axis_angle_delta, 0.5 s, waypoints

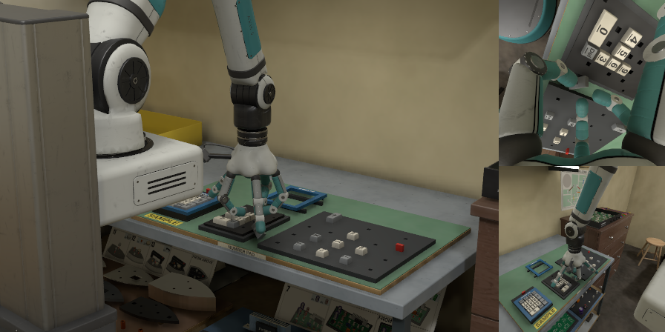R 478 93 60, 0 0 -100, 94 -35 0, 30, tips 0 -23 132, 113 -37 129, 13 19 133, -13 19 133, -113 -37 129. Base. Camera -658 -990 640, 69 66 -29, 69 -72 0

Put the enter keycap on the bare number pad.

position: 0.1 -0.6 -0.1; rotation: 0.00 0.00 1.00 59.1; thumb: 0.0 0.1 0.1; index: 0.0 0.0 0.0; middle: 0.0 0.0 0.0; ring: 0.0 0.0 0.0; little: 0.0 0.0 0.0
base: 0.0 0.0 0.0
